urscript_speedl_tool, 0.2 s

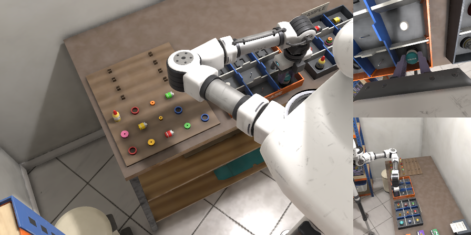R 312 1049 746, 0 100 0, 90 0 44, 29. Base. Camera 1085, -5 87 50, 100 5 0

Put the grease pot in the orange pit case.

speedl(in_tool([0.000, 0.001, 0.024, 0.00, 0.00, 0.00]), a=5)
rq_move(255)
set_base([0.000, 0.000, 0.00])
